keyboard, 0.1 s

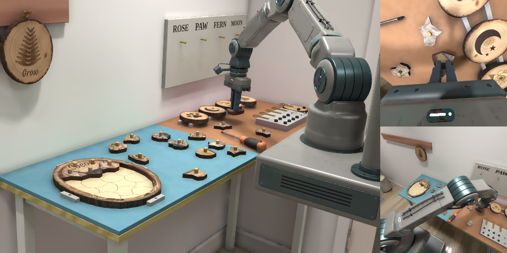R 198 483 1799, -1 100 0, -47 -1 88, 9. Base. Camera 1331, 2 30 95, 100 -6 0

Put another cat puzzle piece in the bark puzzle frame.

> a9 r2 s12 e2 x9
